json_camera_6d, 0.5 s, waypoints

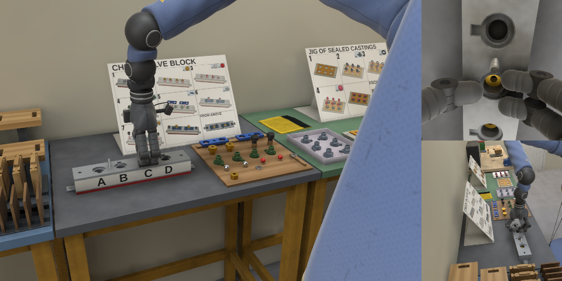R -186 55 1064, -4 90 43, 39 41 -82, 16, tips 0 -20 159, 15 18 160, -15 18 160. Camera 520, 0 -92 -39
{"arm": {"position": [-0.186, 0.055, 1.064], "rotation": [0.921, -0.137, 0.364, 0.387, 0.414, -0.824], "gripper": 0.016, "thumb": [0.000, -0.020, 0.159], "index": [0.015, 0.018, 0.160], "middle": [-0.015, 0.018, 0.160]}}

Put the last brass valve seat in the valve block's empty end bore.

{"arm": {"position": [-0.143, 0.021, 1.045], "rotation": [0.922, -0.136, 0.363, 0.387, 0.409, -0.826], "gripper": 0.020, "thumb": [0.000, -0.022, 0.159], "index": [0.015, 0.020, 0.160], "middle": [-0.015, 0.020, 0.160]}}
